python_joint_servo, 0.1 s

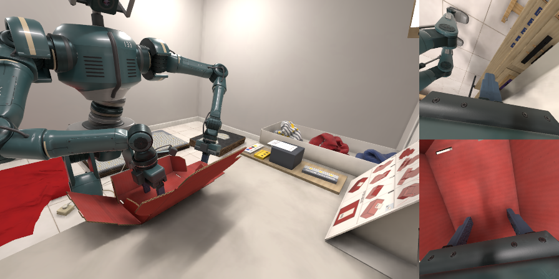R joints 50 22 -73 92 -122 82 -28, 423 -32 816, 0 17 -99, 100 4 0, 76. L joints 75 67 -124 109 -101 30 -34, 338 271 767, 8 -34 -94, 97 25 0, 0. Torso joints 438. Base. Camera 889 -302 1223, -63 69 -37, 72 69 7
right.servo_j([0.870, 0.391, -1.272, 1.611, -2.128, 1.434, -0.496])
right.gripper.move(0.076)
left.servo_j([1.310, 1.170, -2.162, 1.902, -1.770, 0.529, -0.586])
left.gripper.move(0.000)
torso.move(0.438)
base.move(0.000, 0.000, 0.000)

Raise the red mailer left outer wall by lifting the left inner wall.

right.servo_j([0.856, 0.391, -1.281, 1.596, -2.138, 1.413, -0.504])
left.servo_j([1.328, 1.180, -2.148, 1.939, -1.776, 0.554, -0.561])
